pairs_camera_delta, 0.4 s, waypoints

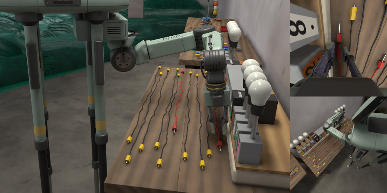R 258 110 1173, 13 93 35, -98 7 18, 23. Base. Camera 588, 2 -93 -37

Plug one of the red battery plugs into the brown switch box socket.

position x=+2 y=+40 z=+2 rotation rx=+0.0 ry=+0.5 rz=+0.0 | base forward=+0 left=+0 turn_left=+0.0
